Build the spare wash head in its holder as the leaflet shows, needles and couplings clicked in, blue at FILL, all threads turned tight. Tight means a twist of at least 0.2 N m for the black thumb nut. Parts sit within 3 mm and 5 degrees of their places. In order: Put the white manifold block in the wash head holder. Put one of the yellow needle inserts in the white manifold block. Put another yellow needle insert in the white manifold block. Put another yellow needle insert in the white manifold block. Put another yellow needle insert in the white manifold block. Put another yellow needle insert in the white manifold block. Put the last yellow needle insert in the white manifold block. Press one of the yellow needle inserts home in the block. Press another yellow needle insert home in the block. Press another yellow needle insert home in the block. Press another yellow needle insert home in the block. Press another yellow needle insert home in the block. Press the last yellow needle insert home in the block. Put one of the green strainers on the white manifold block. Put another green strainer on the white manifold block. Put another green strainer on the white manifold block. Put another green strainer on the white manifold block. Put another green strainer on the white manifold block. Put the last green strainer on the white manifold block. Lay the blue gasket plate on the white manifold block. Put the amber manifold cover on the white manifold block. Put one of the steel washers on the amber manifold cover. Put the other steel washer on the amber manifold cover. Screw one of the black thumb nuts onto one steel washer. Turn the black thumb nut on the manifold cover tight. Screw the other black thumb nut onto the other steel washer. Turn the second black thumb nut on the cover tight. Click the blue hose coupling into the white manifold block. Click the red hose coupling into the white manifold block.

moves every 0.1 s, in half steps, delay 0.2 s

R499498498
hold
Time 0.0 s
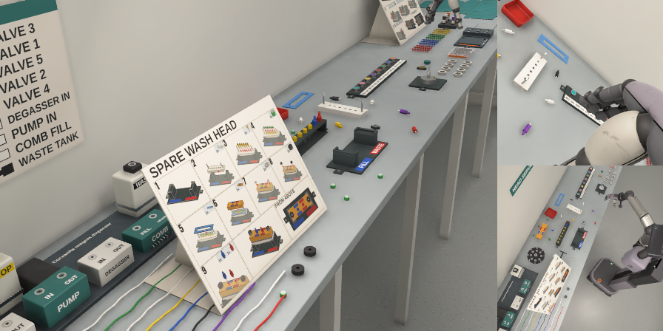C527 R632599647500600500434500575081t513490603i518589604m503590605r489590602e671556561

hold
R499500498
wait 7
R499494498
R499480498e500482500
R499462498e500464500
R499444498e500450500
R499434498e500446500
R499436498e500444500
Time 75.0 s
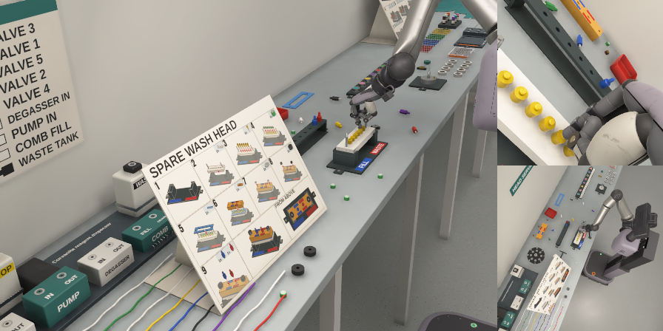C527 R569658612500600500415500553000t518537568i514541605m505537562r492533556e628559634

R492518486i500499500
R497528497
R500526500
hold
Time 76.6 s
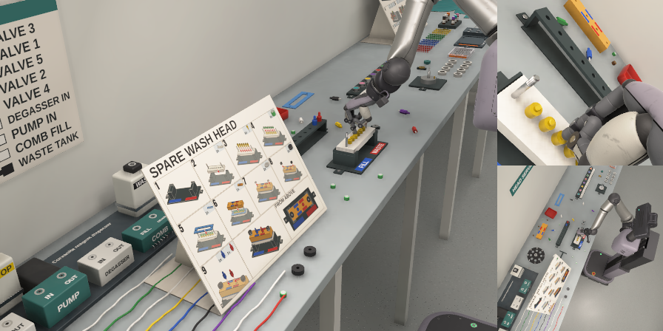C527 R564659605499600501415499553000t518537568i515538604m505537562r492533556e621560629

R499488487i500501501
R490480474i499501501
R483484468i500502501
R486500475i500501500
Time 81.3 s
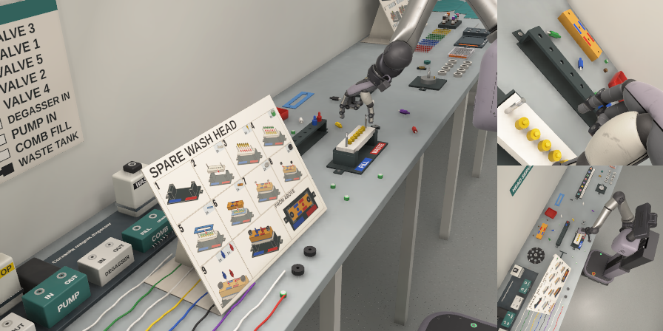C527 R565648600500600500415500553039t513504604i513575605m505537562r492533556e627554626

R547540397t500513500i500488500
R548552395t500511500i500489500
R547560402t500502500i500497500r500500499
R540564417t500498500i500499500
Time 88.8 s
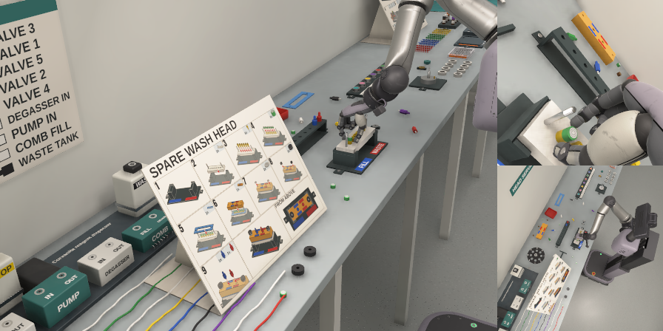C527 R560660596496600502415495553012t513522604i513557605m506536560r492534555e615567629

R498480501t500499500i500501500m500500502
R494462507499504503500
R476452531495516504500
R457454560491528504500
R437464585489536504500e516510535
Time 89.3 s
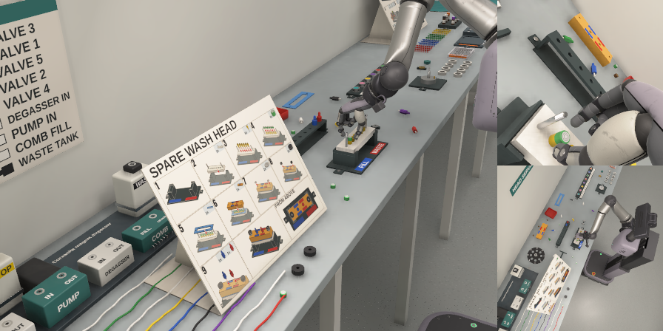C527 R559656597495600502417495555013t512522604i513558605m506536562r492534555e617565630

R426476601488540507500
R420488607488544509500
R419494610488544509500
R419500610491546510500
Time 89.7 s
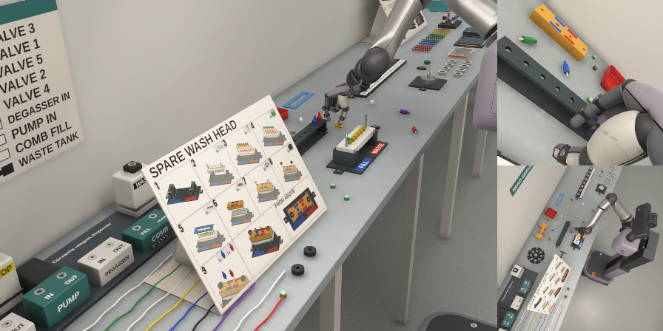C527 R548651612492600496430497572013t512521604i513558605m506536562r492534555e619567635

R419504610491544510500
R420512607492544512500
R422518607492544512500
R424526601492544512500
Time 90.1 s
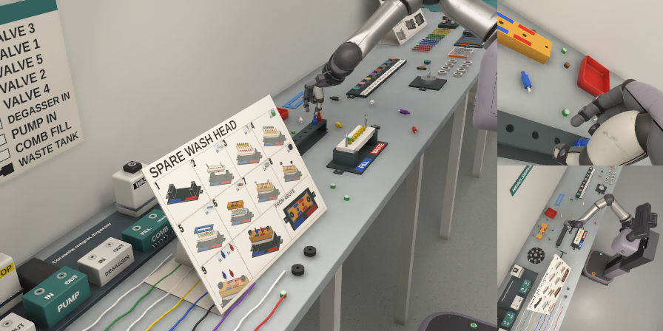C527 R536651628486599494448498585013t512521604i513558605m506536562r492534555e617572637

R431534592494540513500
R447540571496534510500
R465542548497524510500
R482530525
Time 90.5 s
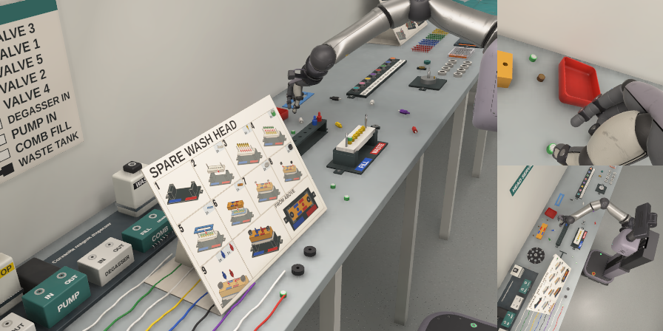C527 R522657646478597494472500596013t512521604i513558605m506536562r492534555e609586636

R493514509500508504500
hold
hold
hold
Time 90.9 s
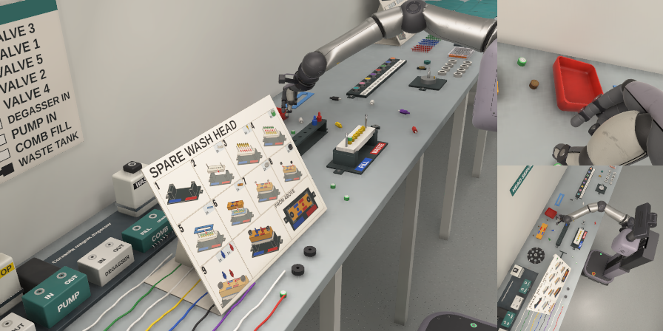C527 R520660650475597494478500598013t512521604i513558605m506536562r492534555e607590634

B501500500
B509500500
B523501501
B538501502
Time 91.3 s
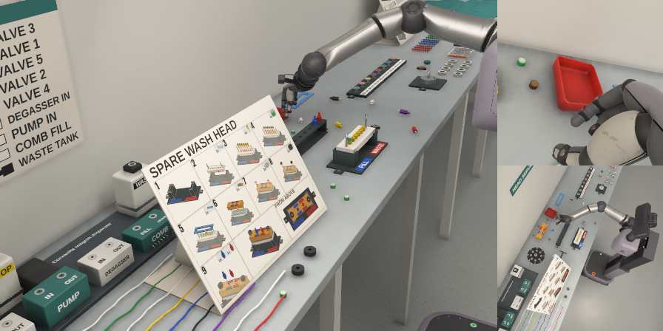C527 R519660650474596495479500598013t512521604i513558605m506536562r492534555e606590635

R491508504 B549501503
B554502503
B551502502
B543501502
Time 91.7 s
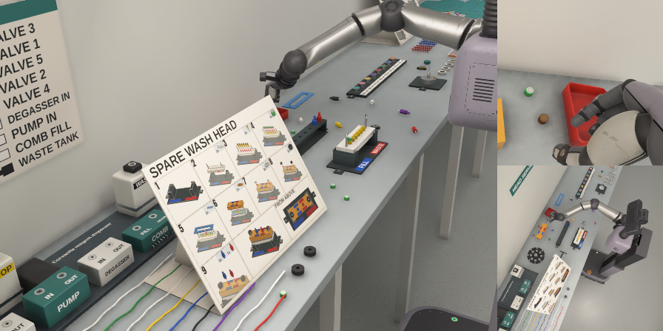C527 R501661659475597494478500597013t512521604i513558605m506536562r492534555e588591645

B530500502
B514500501
hold
hold
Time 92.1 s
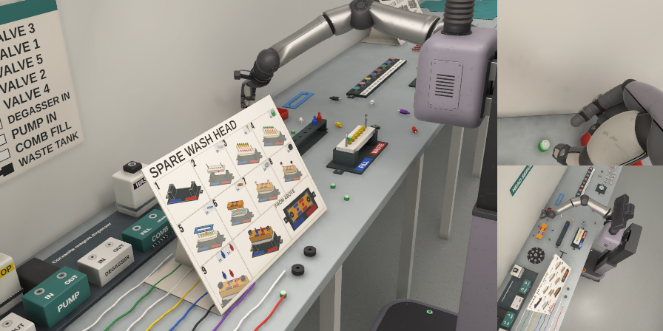C527 R488661666475597494477500597013t512521604i513558605m506536562r492534555e576590652

hold
hold
hold
hold
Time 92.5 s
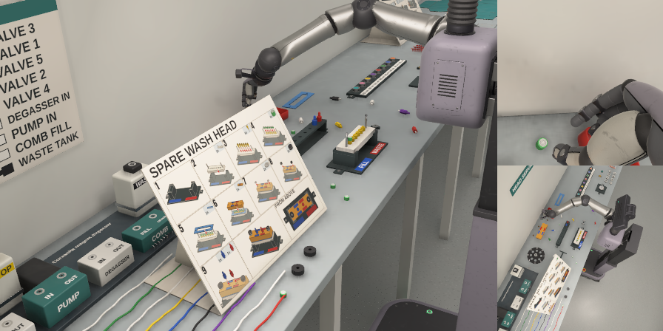C527 R489661665475597494477500597013t512521604i513558605m506536562r492534555e576590651

hold
R504500499
R502504499
R502518499
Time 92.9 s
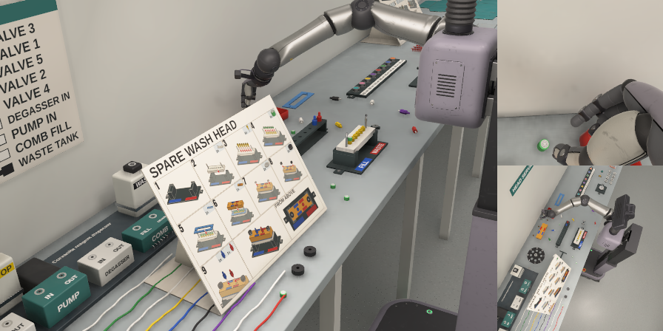C527 R489661665475597494477500597013t512521604i513558605m506536562r492534555e576590651

R502530499
R504526499
R502516499
hold
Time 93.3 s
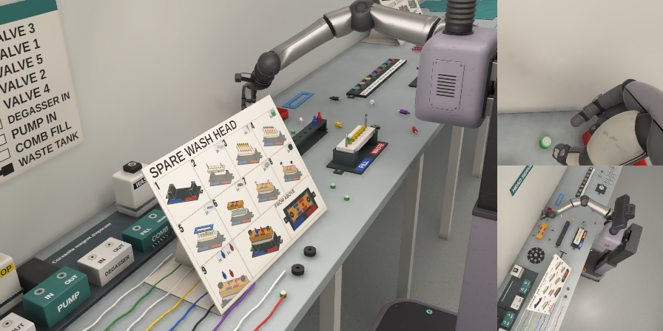C527 R489665666475597494477500597013t512521604i513558605m506536562r492534555e576592651

R501500497
hold
hold
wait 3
R502496499
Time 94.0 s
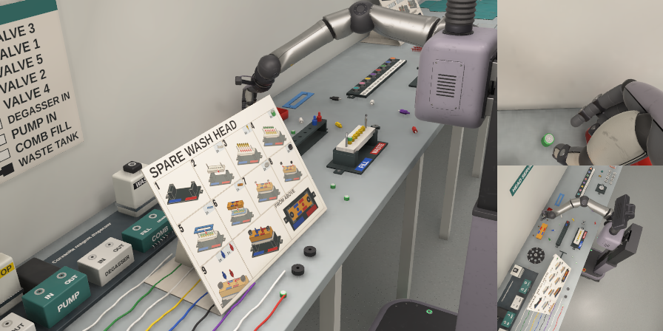C527 R489665666475597494477500597013t512521604i513558605m506536562r492534555e576593651

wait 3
R494520500
R487542501
R485558501
R489556500
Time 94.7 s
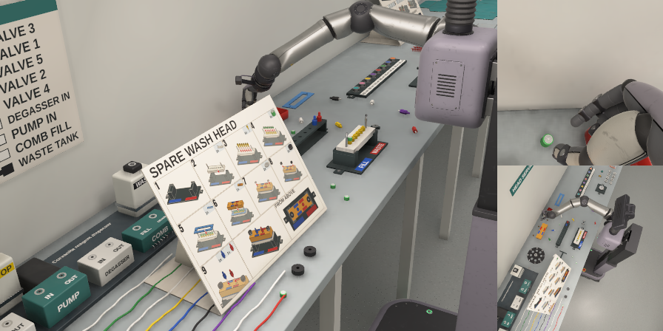C527 R489666666474597494477500597013t512521604i513558605m506536562r492534555e575593651

R496538500
R500520500
hold
Rt500504500i500495500
